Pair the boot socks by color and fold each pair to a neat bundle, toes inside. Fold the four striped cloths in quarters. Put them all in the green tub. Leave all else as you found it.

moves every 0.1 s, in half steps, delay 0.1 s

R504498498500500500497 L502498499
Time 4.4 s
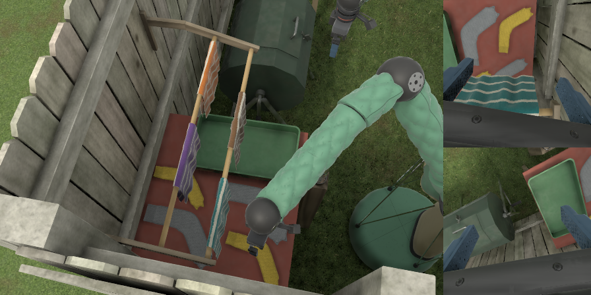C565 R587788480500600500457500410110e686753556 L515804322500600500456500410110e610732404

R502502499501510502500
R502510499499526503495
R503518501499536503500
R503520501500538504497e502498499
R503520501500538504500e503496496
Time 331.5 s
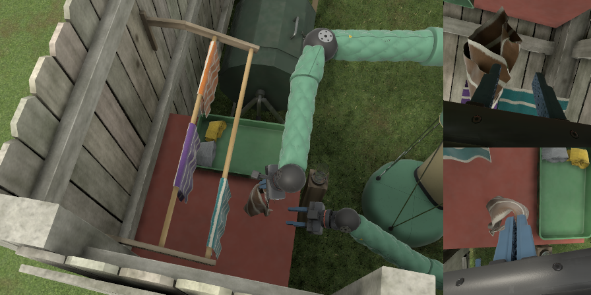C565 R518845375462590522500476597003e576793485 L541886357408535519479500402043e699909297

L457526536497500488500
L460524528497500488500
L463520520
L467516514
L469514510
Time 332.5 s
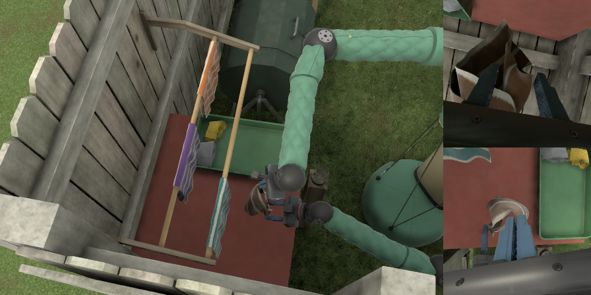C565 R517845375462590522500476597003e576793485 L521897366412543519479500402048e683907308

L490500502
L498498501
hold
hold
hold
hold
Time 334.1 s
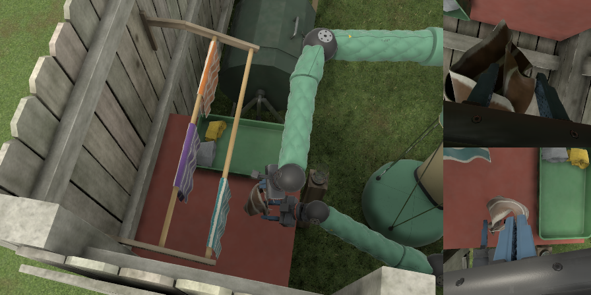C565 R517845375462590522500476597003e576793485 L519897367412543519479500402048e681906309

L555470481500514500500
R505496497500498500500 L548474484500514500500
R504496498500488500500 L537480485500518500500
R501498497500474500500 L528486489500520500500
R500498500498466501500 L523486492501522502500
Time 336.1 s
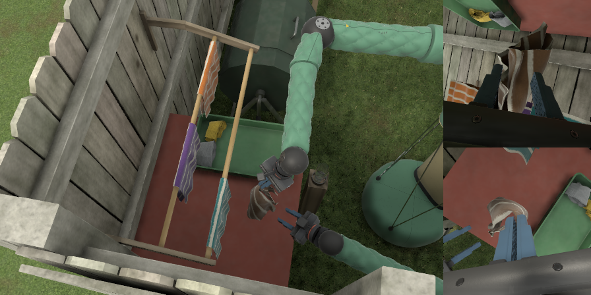C565 R517845375456590496445476580003e576795500 L537889359430541558436500423039e692888282

hold
hold
hold
hold
hold
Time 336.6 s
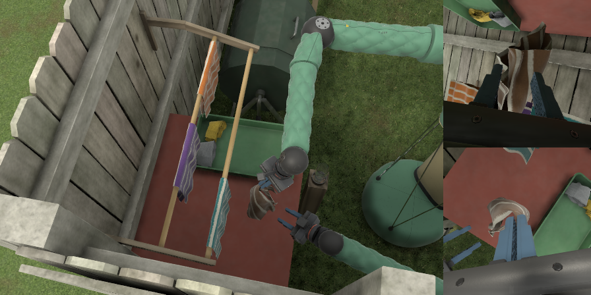C565 R517845375456590496445476580003e576795500 L537889360430541558436500423039e692888282

hold
hold
hold
hold
hold
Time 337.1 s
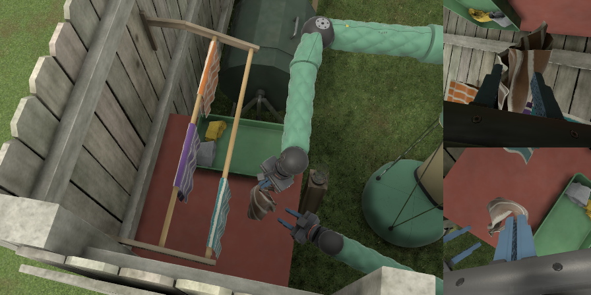C565 R517845375456590496445476580003e576795500 L537889360430541558436500423039e692888282

hold
L487508515
L473518526
L465524534
L470520530500500500497
L474516525e464502532
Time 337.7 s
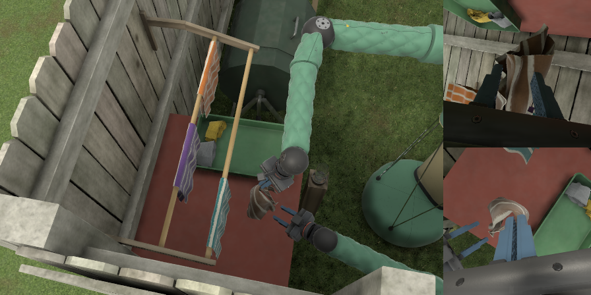C565 R517845375456590496445476580003e576795500 L532892363430541559436500423039e687889286

L479512521
L486504513
L492504511500500500490
L496500506
hold
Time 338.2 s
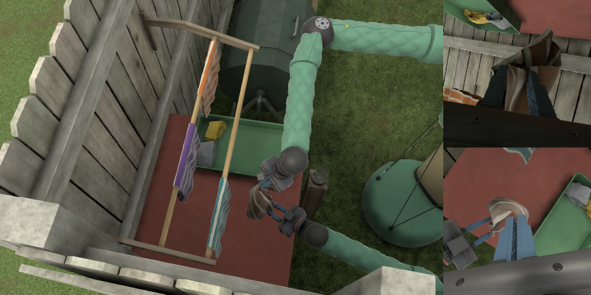C565 R517845375456590496445476580003e576795500 L526896368430541559436500423026e682889291

hold
L503498501500500500490
hold
hold
hold
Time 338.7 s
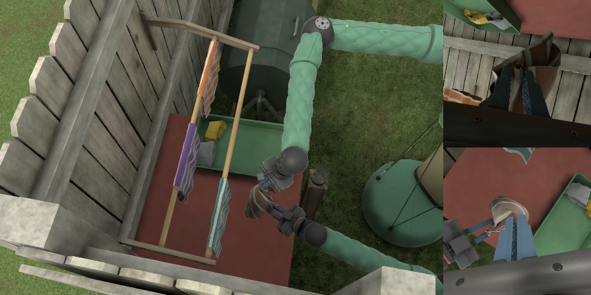C565 R517845375456590496445476580003e576795500 L526896369430541559436501423016e682890291

L503496501498500501492
hold
L503496501500500500500
hold
hold
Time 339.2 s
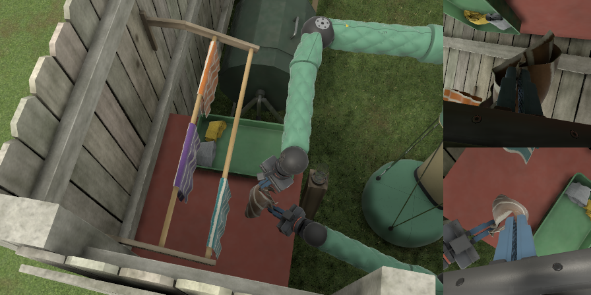C565 R517845375456590496445476580003e576795500 L525896369430541559436500423006e682889291

L503496501500500500495
hold
hold
hold
L504496498
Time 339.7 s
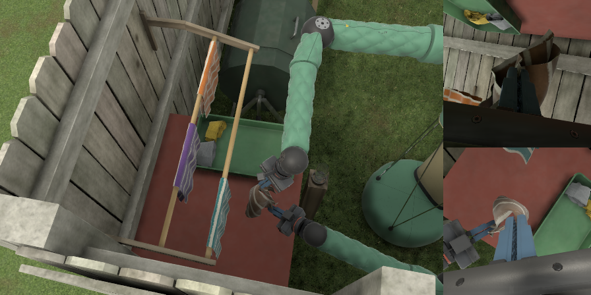C565 R517845375456590496445476580003e576795500 L525896369430541559436500423003e682889291

hold
hold
hold
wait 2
R506506513500492500500 L499496494487502501500
R509516524500486500500 L495496485476506505500
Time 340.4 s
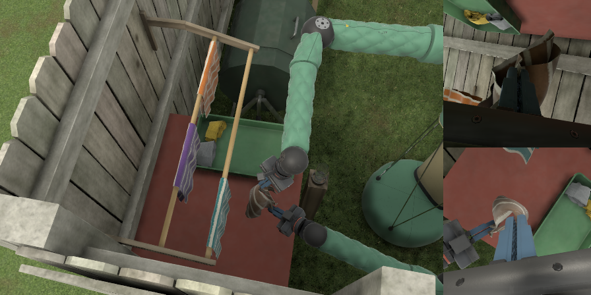C565 R517845375456590496445476580003e576795500 L525896368430541559436500423003e682889291

R510524531499484498500 L491494480469508506500
R509524529499484498500e499522522 L491496482470508503500
R508526527499484498500e500524524 L491496482469508504500
R510526526499484498500e500522520 L491496480469506504500
R511528524499484498500e500528520 L491498480469506504500
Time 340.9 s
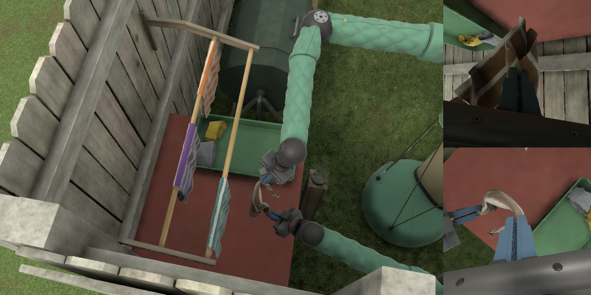C565 R519852382458590489433477571003e577799510 L523896363432554551431478431003e678881289

R508526523498484501500 L491494480470508503500
R508528521498484501500 L491496482470508503500
R507530519500482500500 L490494483469508506500
R509530515499482498500 L491496485469508506500
R508530516499484498500 L491494482470508503500
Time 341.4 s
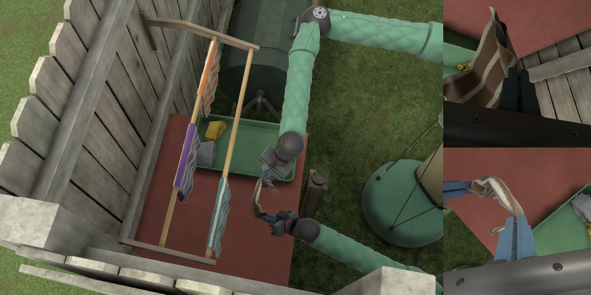C565 R520860388460590482423478560003e578804519 L519896359434564539428459445003e673873288

R507532514503486501500 L492496484473512499500
R507534514506488504500 L493496486474516497500
R506536513509488505500 L494498487475518494500
R504536514509488505500 L494496487476518491500
R506536513509488505500 L492496488476518491500
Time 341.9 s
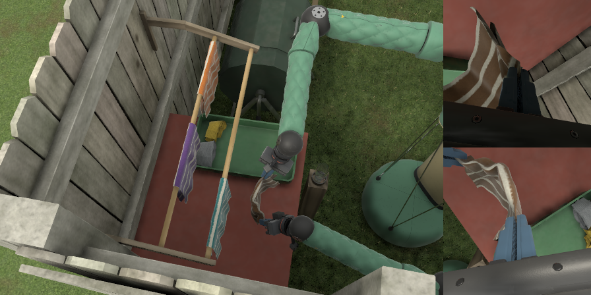C565 R521870392461590481417474549003e579808524 L517896355440574531421450466003e668864288

R505536515507490506500e497518493 L492496488475518494500
R504540514509488505500e496518491 L492496488475518494500
R505540511509488505500e494516483 L494496487477518493500
R506542508509488505500 L492494488476518491500
R506544508509488505500 L493498486474516492500e460472537
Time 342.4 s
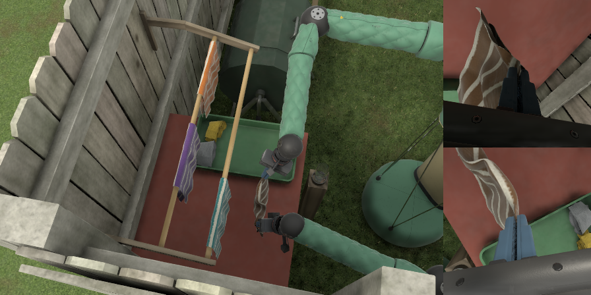C565 R521880396459590484414468539003e579811525 L514896352449583524414451488003e661855292

R503542507509488505500 L490492489475518494500e459464539
R503544507507490506500 L490496489477518493500
R505548506509490505500 L490496489477518493500
R503544505508490503500 L491494491477516493500
R503526501505492502500 L497496495485510496500
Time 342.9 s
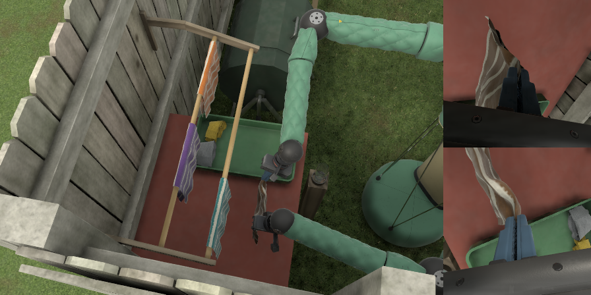C565 R521894398457589486412461527003e579815525 L511896349459590511410458514003e653847297

L502496495
hold
hold
hold
L503496501
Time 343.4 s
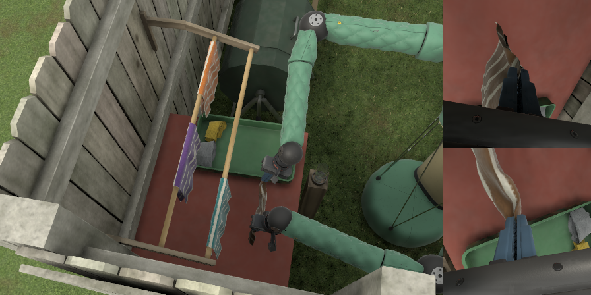C565 R521896398457589487411460524003e579816525 L510896348461591508410460519003e652844298

hold
hold
hold
hold
hold
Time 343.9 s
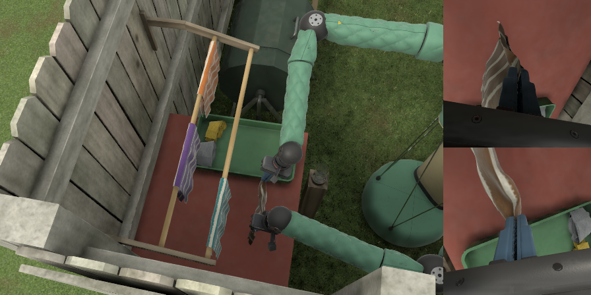C565 R521897398457589486411461524003e579816525 L510896349461592508410460519003e652844299

hold
hold
hold
hold
hold
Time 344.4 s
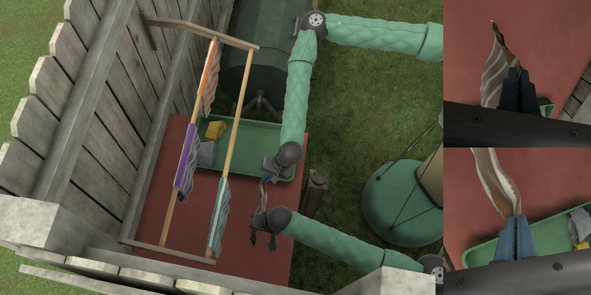C565 R521896398457589486411460524003e579816525 L510896349461591508410460519003e652844299

hold
hold
hold
hold
hold
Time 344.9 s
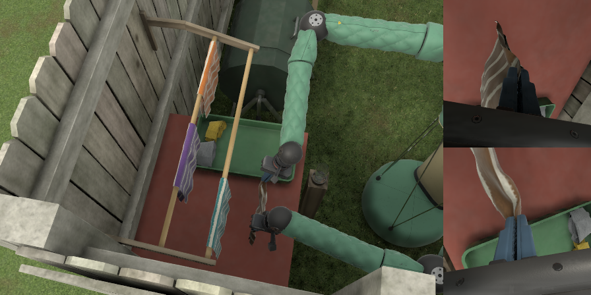C565 R521896398457589486411460524003e579816525 L510896349461591508410460519003e652844299

hold
hold
hold
hold
hold
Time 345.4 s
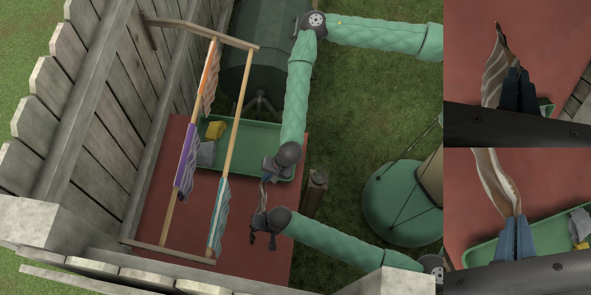C565 R521896398457589486411460524003e579816525 L510896349461591508410460519003e652844299

hold
R476510509502500499500 L475510503499500498500
R449522518504500498500 L446524508
R437530521505502496500 L435530513498500496500
R444528517505502496500 L444528509
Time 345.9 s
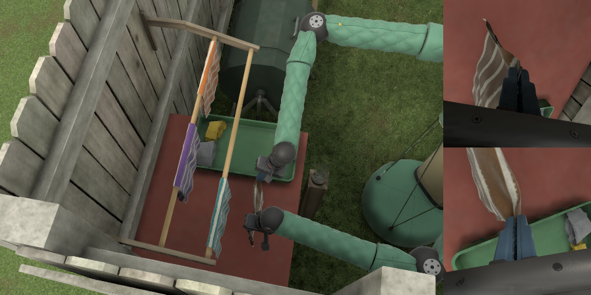C565 R514900400458590488411461523003e579818524 L503900350462592508410461519003e647845305

R456524514505502496500 L457524507499500498500
R469520510505500497500 L469522504499500498500
R478518506 L477518502
R482516504 L484516503
R486518504 L488516503
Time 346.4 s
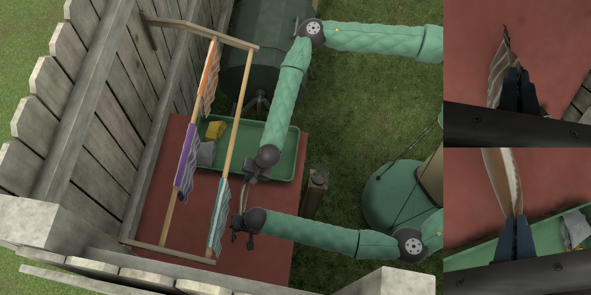C565 R504906403461591492410463523003e577821520 L492906351464593508409463519003e638846321

R491518504e494518474 L495516503
R506520499501500502500e494514472 L506518499499500503500
R522518494502500504500e495516476 L523518493500500504500
R541518488503502505500 L539518488503500505500
R551522487501502506500 L549520486503500505500
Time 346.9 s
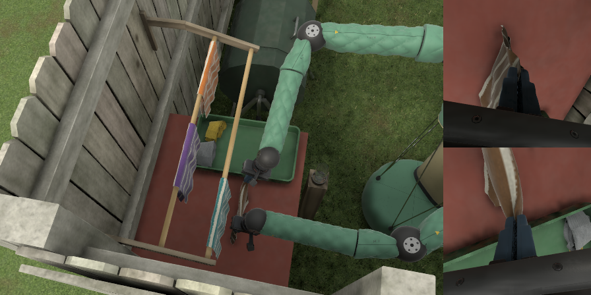C565 R504913403459591492410462522003e577823518 L492913351462592507410461519003e639849322

R556532487501500506500 L554530488503500505500
R552536489503500505500 L552532489501502506500e526534466
R552540489503500507500e495526476 L554540488501502506500
R556546487503500507500 L558544486502500508500
R557544484501502506500 L559546485503500507500
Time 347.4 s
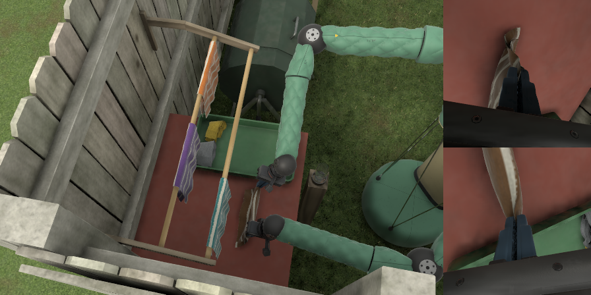C565 R517922401454588494413456522003e577827518 L506922348457590508412456519003e650856306

R563552484503502505500 L564552485503500505500
R563554484503500507500 L561552484503500505500
R559550485503500507500 L559550485502500508500
R558548488501500506500 L558546486502502508500
R554542488501500506500 L557544489503502505500e534530479
